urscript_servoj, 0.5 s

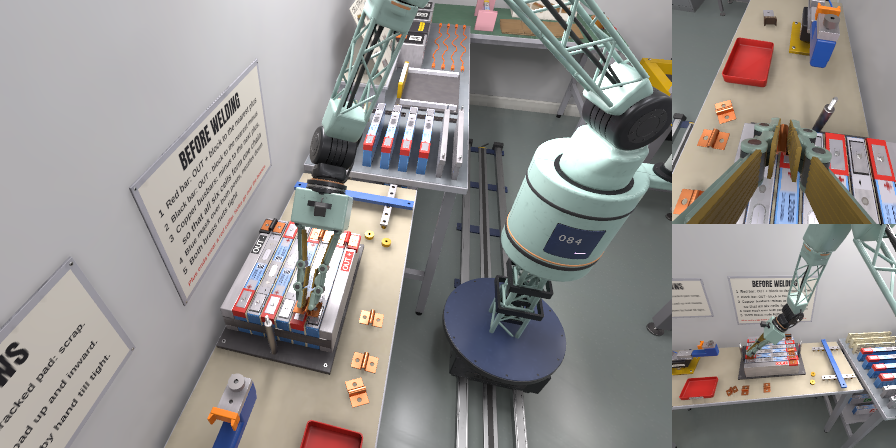R joints 66 48 112 91 39 31, 551 -657 163, 68 0 -73, -1 -100 0, 12. Torso joints 224. Camera 1043 -472 904, -70 -17 -70, -24 97 0
servoj([1.1540, 0.8331, 1.9527, 1.5835, 0.6722, 0.5346])
rq_move(238)
set_torso([0.224])

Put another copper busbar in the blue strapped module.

servoj([1.1531, 0.8628, 1.9480, 1.6099, 0.6713, 0.4984])
rq_move(209)
